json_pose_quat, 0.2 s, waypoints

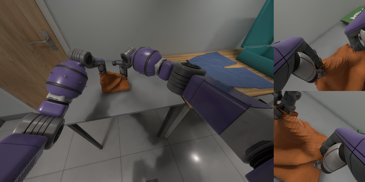R 707 -22 869, -8 9 -99, 99 14 -7, 0, tips 15 40 124, 21 56 125, 4 55 125, -13 50 122. L 710 98 924, 16 -9 -98, -98 14 -17, 1, tips 16 -41 123, 21 -57 125, 4 -58 125, -12 -53 122. Base. Head -11 47. Camera 174 -16 1284, 67 -14 -73, -20 -98 0
{"right": {"position": [0.707, -0.022, 0.869], "rotation": [0.059, -0.657, -0.752, -0.007], "gripper": 0.000, "thumb": [0.015, 0.040, 0.124], "index": [0.021, 0.056, 0.125], "middle": [0.004, 0.055, 0.125], "ring": [-0.013, 0.050, 0.122]}, "left": {"position": [0.710, 0.098, 0.924], "rotation": [0.031, -0.651, 0.754, -0.085], "gripper": 0.001, "thumb": [0.016, -0.041, 0.123], "index": [0.021, -0.057, 0.125], "middle": [0.004, -0.058, 0.125], "ring": [-0.012, -0.053, 0.122]}, "base": [0.000, 0.000, 0.000], "head": [-0.199, 0.821]}

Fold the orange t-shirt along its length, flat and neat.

{"right": {"position": [0.696, -0.023, 0.877], "rotation": [0.063, -0.656, -0.752, -0.005], "gripper": 0.001, "thumb": [0.016, 0.047, 0.122], "index": [0.021, 0.051, 0.124], "middle": [0.005, 0.052, 0.124]}, "left": {"position": [0.699, 0.097, 0.932], "rotation": [0.027, -0.651, 0.754, -0.079], "gripper": 0.000, "thumb": [0.016, -0.044, 0.122], "index": [0.021, -0.054, 0.124], "middle": [0.004, -0.057, 0.124], "ring": [-0.012, -0.054, 0.122]}, "head": [-0.197, 0.821]}
